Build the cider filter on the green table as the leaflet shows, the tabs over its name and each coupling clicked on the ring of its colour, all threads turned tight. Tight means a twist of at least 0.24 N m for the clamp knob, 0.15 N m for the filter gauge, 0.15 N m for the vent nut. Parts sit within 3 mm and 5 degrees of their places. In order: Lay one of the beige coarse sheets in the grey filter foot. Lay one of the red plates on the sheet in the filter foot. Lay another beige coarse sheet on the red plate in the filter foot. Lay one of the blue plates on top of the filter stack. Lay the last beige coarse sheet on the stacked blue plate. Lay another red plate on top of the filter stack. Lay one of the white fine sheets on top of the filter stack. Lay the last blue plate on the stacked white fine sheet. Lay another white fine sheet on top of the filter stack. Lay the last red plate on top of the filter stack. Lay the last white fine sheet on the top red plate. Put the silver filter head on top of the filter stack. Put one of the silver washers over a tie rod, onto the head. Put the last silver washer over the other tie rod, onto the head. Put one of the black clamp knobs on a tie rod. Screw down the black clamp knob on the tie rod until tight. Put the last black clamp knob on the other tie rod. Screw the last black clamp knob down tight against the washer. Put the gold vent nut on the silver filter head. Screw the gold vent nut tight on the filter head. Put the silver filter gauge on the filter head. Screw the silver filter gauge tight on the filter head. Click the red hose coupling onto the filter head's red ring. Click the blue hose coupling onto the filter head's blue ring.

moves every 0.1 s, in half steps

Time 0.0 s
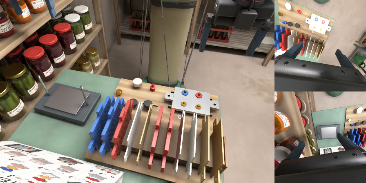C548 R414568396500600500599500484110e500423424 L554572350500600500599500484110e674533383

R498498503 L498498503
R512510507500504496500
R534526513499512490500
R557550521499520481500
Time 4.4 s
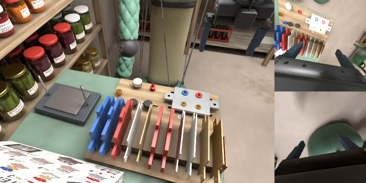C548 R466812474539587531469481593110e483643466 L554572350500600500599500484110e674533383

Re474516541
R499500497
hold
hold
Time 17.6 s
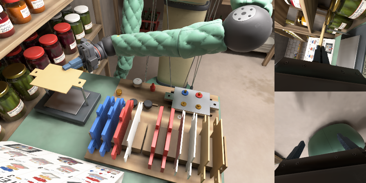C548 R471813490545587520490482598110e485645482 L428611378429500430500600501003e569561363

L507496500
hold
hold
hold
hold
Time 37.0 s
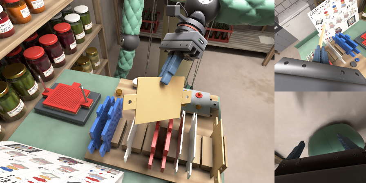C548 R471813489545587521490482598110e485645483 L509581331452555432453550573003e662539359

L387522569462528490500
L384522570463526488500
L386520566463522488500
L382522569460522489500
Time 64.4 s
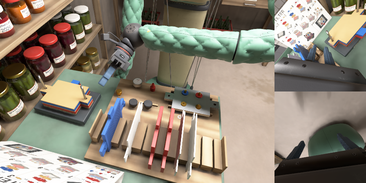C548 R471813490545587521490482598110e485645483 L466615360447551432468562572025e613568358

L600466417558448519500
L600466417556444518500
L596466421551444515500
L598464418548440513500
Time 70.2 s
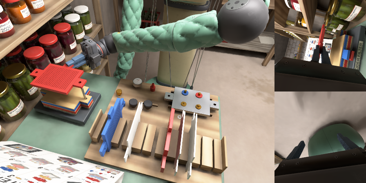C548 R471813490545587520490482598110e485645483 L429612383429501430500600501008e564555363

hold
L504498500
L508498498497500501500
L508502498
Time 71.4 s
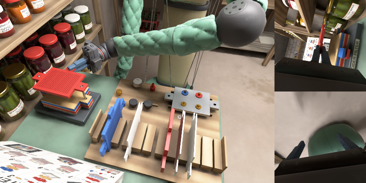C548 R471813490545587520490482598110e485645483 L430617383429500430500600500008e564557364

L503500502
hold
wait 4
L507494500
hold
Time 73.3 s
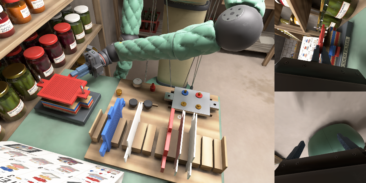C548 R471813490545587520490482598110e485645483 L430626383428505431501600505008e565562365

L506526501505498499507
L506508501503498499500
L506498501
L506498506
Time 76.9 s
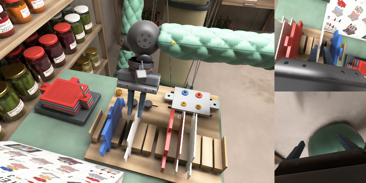C548 R471813490545587521490482598110e485645483 L494611327488589455403500526019e626571360

hold
L499518502498500499500
L499540502
L501554503499500497500
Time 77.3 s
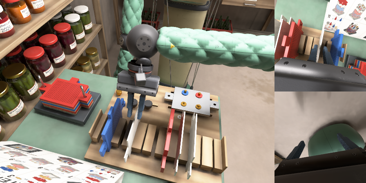C548 R471813490545587521490482598110e485645483 L494615327489588455403501526019e625573360

L499548502499500497481
L499526502499500497500
hold
hold
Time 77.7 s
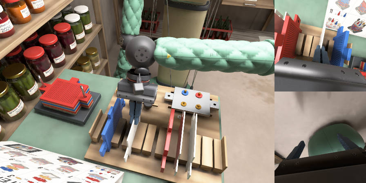C548 R471813489545587521490482598110e485645483 L493622327490588454403502526003e625575361

L503494502
L503470502
L502438501498502499500
L500400500495508497500
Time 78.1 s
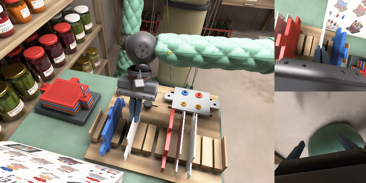C548 R471813490545587521490482598110e485645483 L493617327489588454403501526003e625573361

L500372500490516497500
L497356501488522498500
L492362507485528498500
L469376522477540496500
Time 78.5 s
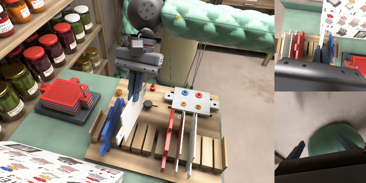C548 R471813490545587521490482598110e485645483 L493591327484585449408506539003e626560356

L445406540467550493500
L416456563457558491500
L402502575451560488500
L394532585448560486500
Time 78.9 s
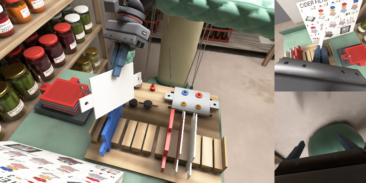C548 R471813490545587521490482598110e485645483 L478580338467570437430526566003e620552353

L394538585446556485500
L395540587444552484500
L398536587441548482500
L399536588436544482500
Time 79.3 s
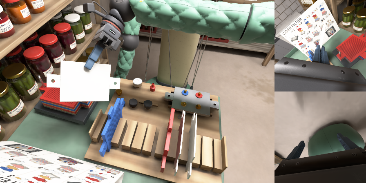C548 R471813490545587521490482598110e485645483 L456589354449548429462561569003e602551353

L400538586435538481500
L401544584433534480500e379500523
L409548579431530479500e379504530
L430562566430524481500e394508532
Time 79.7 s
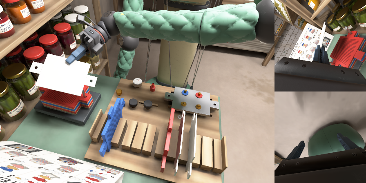C548 R471813490545587520490482598110e485645483 L435598371435522427487592538003e578550357

L454572545436520484500
L477568524450514487500
L494552510467508490500
L502526504484502496500
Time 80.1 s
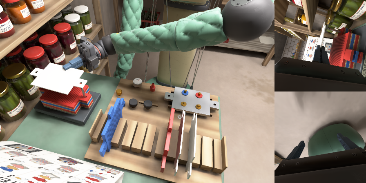C548 R471813489545587520490482598110e485645483 L428612377429501430499600503003e565552362

hold
L502498501
L502496501500500500500
hold
hold
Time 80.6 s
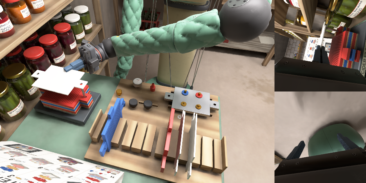C548 R471813490545587520490482598110e485645483 L428613378429500430500600500003e564553362

L505496499
hold
hold
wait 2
L501498503
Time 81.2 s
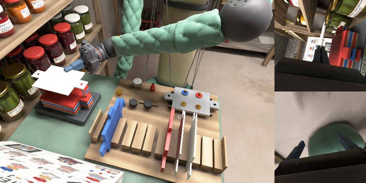C548 R471813490545587520490482598110e485645483 L429613377429500430500600500003e565553362

L498502503498500499500
L499504502
L502506501
L503506502
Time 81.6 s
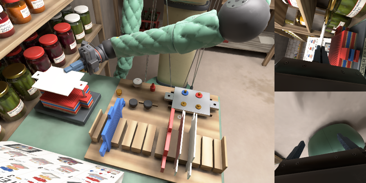C548 R471813490545587520490482598110e485645483 L428615377429500430500600500003e564553363

L503506502
L503506502
L502506501
L502506501
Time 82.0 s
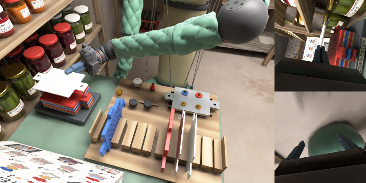C548 R471813490545587520490482598110e485645483 L428617378429500430500600500003e564555363

L502506501
hold
hold
hold
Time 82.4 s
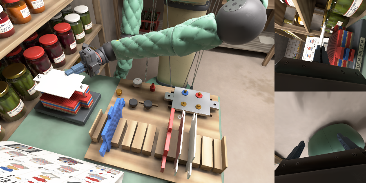C548 R471813490545587520490482598110e485645483 L428618378429500430500600500003e563556364

L504504500505500499500
L504510500514500496500
L503518502519500495500
L502520501522500494500
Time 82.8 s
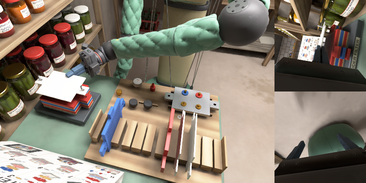C548 R471813490545587520490482598110e485645483 L428621377429509430503599510003e565556363

L502522501516500496500
L502518501511500497510
L502510501504500498507
hold
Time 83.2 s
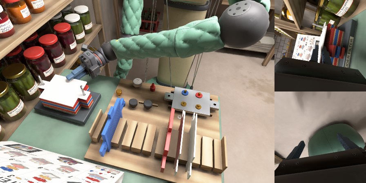C548 R471813490545587520490482598110e485645483 L428625377429515431506599516011e566558363

L503496502
L506496506
L520496518
L534494533
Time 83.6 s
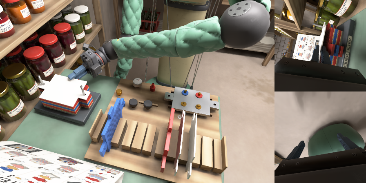C548 R471813490545587521490482598110e485645483 L430625379429516431506599516009e566558363

L545488542
L546478536503498502500
L544472500523492508500
L541466464545484514516
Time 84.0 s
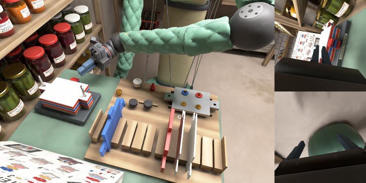C548 R471813490545587520490482598110e485645483 L439621383431520430502596527009e572558361

L549468431564474521500
L554472425572466523500
L559476421574460524500
L556474422569456524500
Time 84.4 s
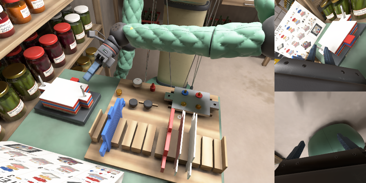C548 R471813490545587521490482598110e485645483 L450615367443546432476570567025e592563358

L557474420568450523500
L557474424564446521500
L559472421563440520500
L560472424556436518500
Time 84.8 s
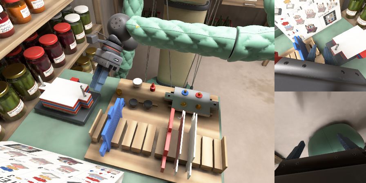C548 R471813490545587520490482598110e485645483 L461610351461569439439530573025e605568358

L559472425551432515500
L558472427548430513500
L553472431541432509500
L548478440534438508500
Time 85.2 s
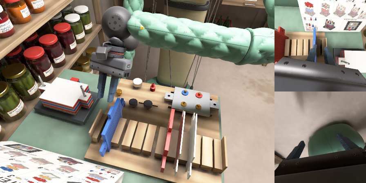C548 R471813490545587521490482598110e485645483 L473605336482585450408504540025e608571359

L533496462523456504500
L518512480511478501500
L506512494503492499500
L503504499
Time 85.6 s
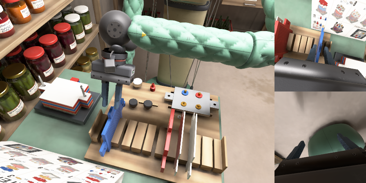C548 R471813490545587521490482598110e485645483 L476607331488589455403500526025e608573360

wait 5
L501498503
hold
hold
hold
L501514503
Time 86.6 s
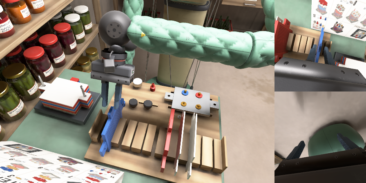C548 R471813490545587521490482598110e485645483 L476607332488588455403500526025e608573360

L501534503
L501544503
L501536503500500500475
L502520501
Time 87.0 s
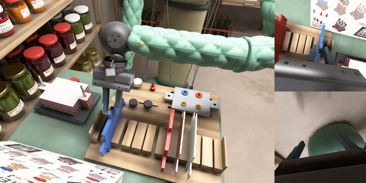C548 R471813490545587521490482598110e485645483 L476615332488588455403500526024e608577362

hold
hold
L502492501
L502470501
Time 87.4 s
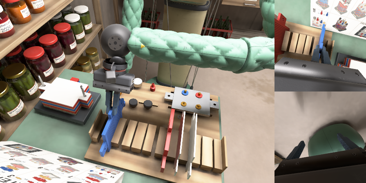C548 R471813490545587521490482598110e485645483 L476616332488589455403500526008e608577362

L502440501497502501500
L500400500491514500500
L495380504482530499500
L484390516472546496500
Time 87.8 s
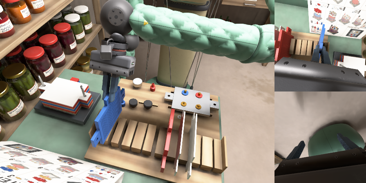C548 R471813489545587521490482598110e485645483 L475596332482585450408503539008e609569358

L469418533463558493500
L451468553455564490500
L438510568450564487500
L431532576444560484500
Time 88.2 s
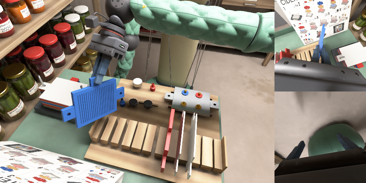C548 R471813490545587521490482598110e485645483 L464592343463568437434529569008e609560355

L432532579443556483500
L431530580438554483500
L433528581435550481500
L435530582431544479500
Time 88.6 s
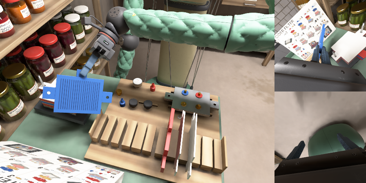C548 R471813490545587521490482598110e485645483 L450599358445543429466567566008e599557355

L435528581430540478500
L435530582426534476500
L439528578427528479500
L442526577429522480500
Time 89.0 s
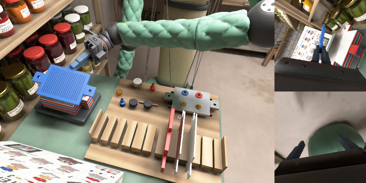C548 R471813490545587520490482598110e485645483 L436606375432515428491596527008e579553358

L451524569436516482500
L469524547456510489500
L485528526476504493500
L498518508
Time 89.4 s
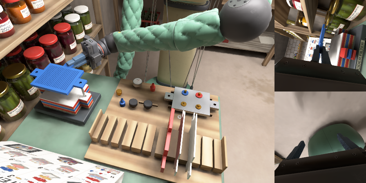C548 R471813490545587520490482598110e485645483 L430612383429501430500600501008e565553362

L502506504497500501500
hold
hold
hold
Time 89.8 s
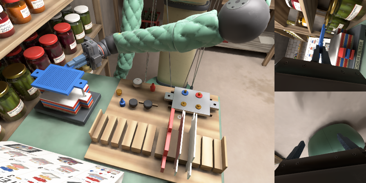C548 R471813490545587520490482598110e485645483 L430612383429500430500600500008e564554363

L502500501
L502504501
L502506501
L502506501
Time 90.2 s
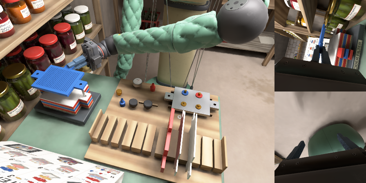C548 R471813490545587520490482598110e485645483 L430614383429500430500600500008e564555363

L503506502
L503506502
L503508502
L503506502
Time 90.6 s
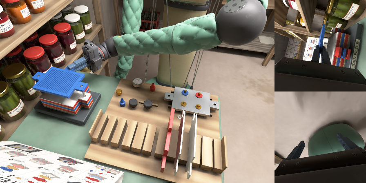C548 R471813490545587520490482598110e485645483 L430616383429500430500600500008e564556364

L503502502
hold
L502498501500500500500
hold
L502500501
L502516501507500500500
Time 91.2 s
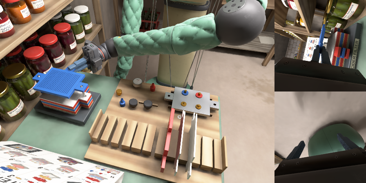C548 R471813490545587520490482598110e485645483 L430617383429500430500600499008e563556364

L502534501513500498500
L504536500513500498500
L504528500508500498510
L503514502503500499507
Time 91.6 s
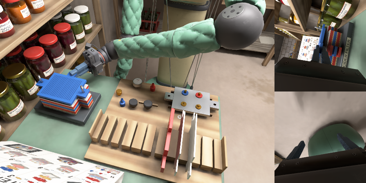C548 R471813490545587521490482598110e485645483 L430624383429507430502600507014e564560365

hold
hold
L505496503
L518498517
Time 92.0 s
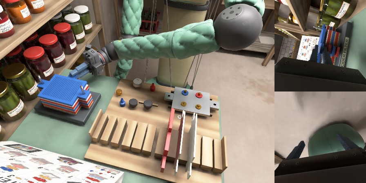C548 R471813490545587520490482598110e485645483 L430625383429507430502600507015e564561365

L535498532
L545496542
L548490537502500501500
L554478506518496505500
